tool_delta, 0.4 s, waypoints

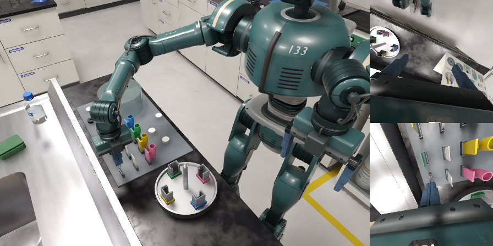R -239 715 608, 1 100 0, 85 -1 53, 0. L 248 472 374, 0 100 0, 68 0 -73, 110. Base. Camera 797, -2 67 74, 100 3 0

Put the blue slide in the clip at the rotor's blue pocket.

R486504440500500500499 L500500500 B500500500
